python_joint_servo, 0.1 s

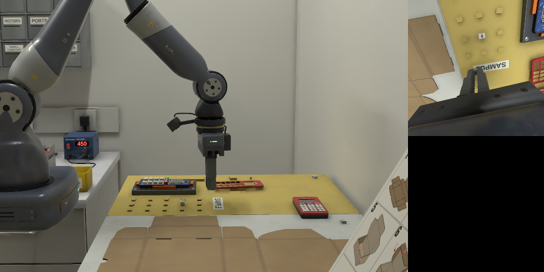R joints -8 41 94 -1 44 2, 489 60 60, 1 -1 -100, -11 99 -1, 9. Torso joints 517. Base. Camera 467 -1240 393, 1 99 -17, 100 -1 -1
arm.servo_j([-0.143, 0.720, 1.648, -0.011, 0.766, 0.041])
arm.gripper.move(0.009)
torso.move(0.517)
base.move(0.000, 0.000, 0.000)

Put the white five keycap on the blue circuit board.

arm.servo_j([-0.242, 0.678, 1.733, 0.001, 0.730, 0.540])
arm.gripper.move(0.007)
